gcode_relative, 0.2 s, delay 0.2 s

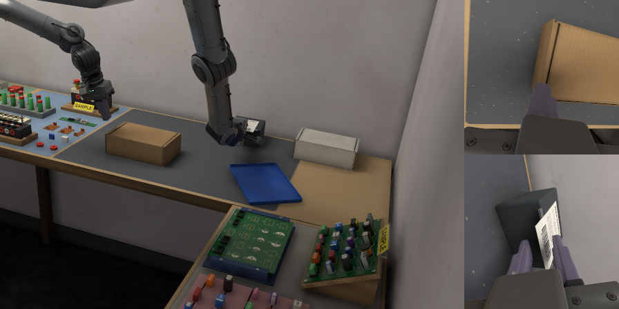R 610 -269 74, 95 7 -31, 31 2 95, 30. L 368 146 126, 21 -20 -96, 1 -98 21, 0. Base. Camera -976 -685 736, 87 25 -42, 31 -95 9

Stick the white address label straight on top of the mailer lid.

T1 G91 G1 X0.0 Y0.0 Z0.0 A0.0 B0.0 C0.0 S0.0
